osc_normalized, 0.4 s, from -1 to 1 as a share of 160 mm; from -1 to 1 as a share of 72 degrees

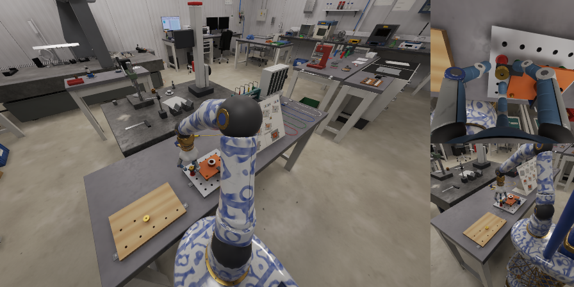R 449 -91 80, 0 -1 -100, -35 -94 1, 44, tips 0 -31 146, 26 14 147, -25 16 147. Base. Camera 5 100 684, 57 -45 -68, -62 -79 0

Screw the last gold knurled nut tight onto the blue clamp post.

[0.001, 0.000, 0.017, 0.000, 0.000, 0.000, 0.33, 0.000, 0.000, 0.000, 0.000, 0.000, 0.000, 0.000, 0.000, 0.000, 0.000, 0.000, 0.000]
